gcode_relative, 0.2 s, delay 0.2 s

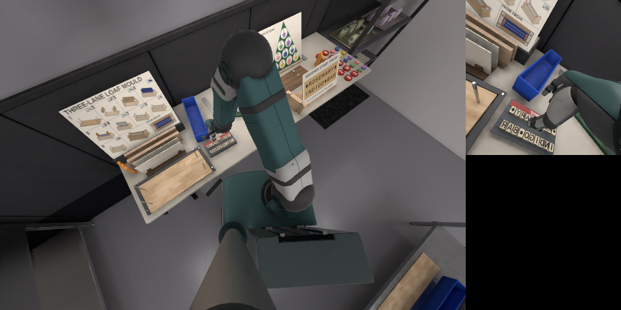R 429 270 137, -12 8 -99, 92 40 -7, 39, tips 15 9 125, 15 84 126, 6 43 74. Base. Head -3 68. Camera -3 171 893, 37 -2 -93, -5 -100 0

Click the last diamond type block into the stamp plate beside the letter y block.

G91 G1 X17.8 Y-22.4 Z15.1 A-3.1 B2.8 C-0.6 S39.7
